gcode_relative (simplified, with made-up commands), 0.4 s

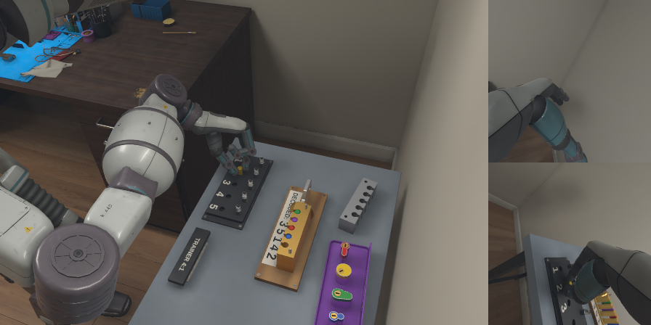R 616 167 874, 34 -29 -89, 79 61 10, 0, tips 19 44 153, 24 71 155, 8 54 90. L 613 531 1297, 78 -27 -57, -23 -96 14, 119, tips 21 13 152, 30 -130 154, 6 -130 154. Camera 884 -542 1642, -24 67 -71, 96 28 -6

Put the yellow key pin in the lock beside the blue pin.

T1 G91 G1 X7.1 Y-9.7 Z41.6
T1 M100 (thumb) -0.5 -5.0 1.7
T1 M100 (index) 0.0 5.0 1.5
T1 M100 (middle) 0.0 0.5 -4.8
